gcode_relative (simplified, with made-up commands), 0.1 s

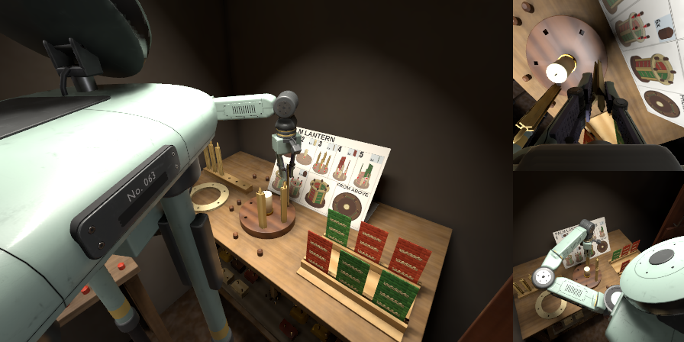R 556 -262 186, 1 -1 -100, 49 -87 1, 17. Base. Camera -148 -327 631, 83 21 -52, 20 -98 -7

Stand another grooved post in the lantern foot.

G91 G1 X0.0 Y0.1 Z-5.5 A0.0 B0.0 C0.0 S0.0
